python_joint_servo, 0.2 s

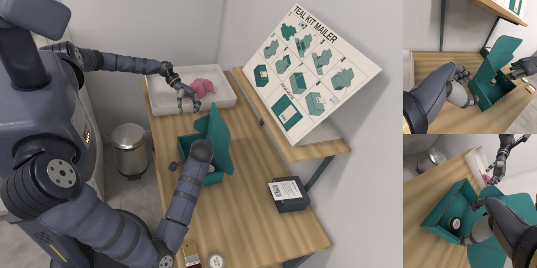R joints 36 22 -49 105 50 -68 -44, 496 13 124, 38 2 -92, -5 100 1, 82, tips 15 -2 124, 23 95 126, 7 95 125, -10 41 66, -21 40 59. L joints 11 59 -21 92 119 -49 -6, 497 276 154, -16 -81 -57, -98 19 0, 45, tips 15 -17 125, 21 -77 125, 4 -77 126, -12 -78 121, -28 -79 109. Torso joints 782. Base. Camera 258 -550 920, 24 64 -73, 96 -27 9
right.servo_j([0.622, 0.382, -0.861, 1.838, 0.878, -1.185, -0.775])
right.gripper.move(0.082)
right.move_thumb(0.015, -0.002, 0.124)
right.move_index(0.023, 0.095, 0.126)
right.move_middle(0.007, 0.095, 0.125)
right.move_ring(-0.010, 0.041, 0.066)
right.move_little(-0.021, 0.040, 0.059)
left.servo_j([0.198, 1.038, -0.363, 1.597, 2.069, -0.863, -0.101])
left.gripper.move(0.045)
left.move_thumb(0.015, -0.017, 0.125)
left.move_index(0.021, -0.077, 0.125)
left.move_middle(0.004, -0.077, 0.126)
left.move_ring(-0.012, -0.078, 0.121)
left.move_little(-0.028, -0.079, 0.109)
torso.move(0.782)
base.move(0.000, 0.000, 0.000)

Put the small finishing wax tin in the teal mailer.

right.servo_j([0.563, 0.523, -0.803, 1.948, 0.961, -1.185, -0.803])
right.move_thumb(0.015, -0.003, 0.124)
right.move_little(-0.022, 0.039, 0.059)
left.servo_j([0.197, 1.039, -0.362, 1.599, 2.068, -0.861, -0.100])
left.gripper.move(0.046)
left.move_index(0.021, -0.077, 0.126)
left.move_little(-0.027, -0.080, 0.109)
